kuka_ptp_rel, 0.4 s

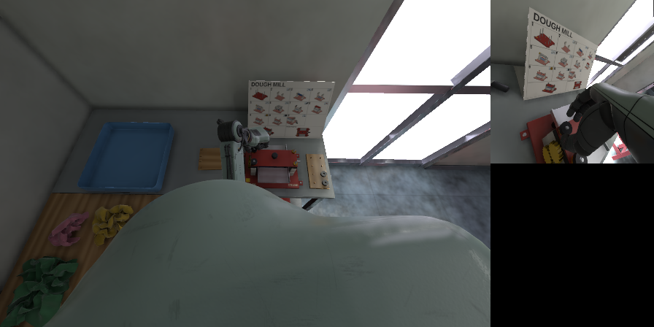R joints 15 6 115 -32 -98 50, 507 -218 964, 1 0 -100, 24 -97 0, 38, tips 19 28 149, 30 84 150, 8 85 150, -13 48 79. Torso joints 739. Base. Camera 89 -22 1699, 43 -15 -89, -34 -94 0

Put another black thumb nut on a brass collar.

PTP_REL {A1 9.58, A2 0.08, A3 7.20, A4 2.79, A5 -3.01, A6 -9.32}
GRIP(37.6)
